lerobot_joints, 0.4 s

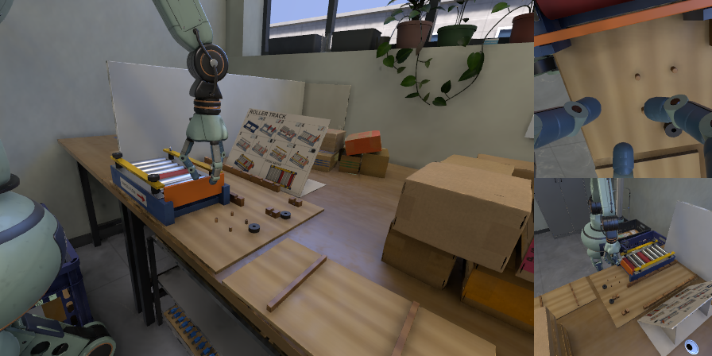R joints 14 17 126 5 30 24, 351 -93 897, -1 1 -100, 74 -68 -2, 40, tips 0 -28 146, 24 14 146, -24 14 147. Torso joints 263. Base. Camera 15 -581 1108, 71 62 -34, 67 -74 6
{"j1.pos": 14.4, "j2.pos": 16.7, "j3.pos": 125.8, "j4.pos": 5.1, "j5.pos": 30.1, "j6.pos": 23.8, "grip.pos": 28, "thumb_x.pos": 0.0, "thumb_y.pos": -28.4, "thumb_z.pos": 146.5, "index_x.pos": 24.1, "index_y.pos": 13.7, "index_z.pos": 146.3, "middle_x.pos": -24.4, "middle_y.pos": 14.3, "middle_z.pos": 146.6, "t1.pos": 263.4, "forward.pos": 0.0, "left.pos": 0.0, "turn_left.pos": 0.0}

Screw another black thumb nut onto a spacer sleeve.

{"j1.pos": 22.7, "j2.pos": 24.4, "j3.pos": 112.5, "j4.pos": 5.5, "j5.pos": 36.1, "j6.pos": -33.5, "grip.pos": 29, "thumb_x.pos": 0.0, "thumb_y.pos": -28.1, "thumb_z.pos": 146.6, "index_x.pos": 24.4, "index_y.pos": 13.9, "index_z.pos": 146.4, "middle_x.pos": -25.0, "middle_y.pos": 14.6, "middle_z.pos": 146.5, "t1.pos": 263.4, "forward.pos": 0.1, "left.pos": 0.0, "turn_left.pos": 0.0}
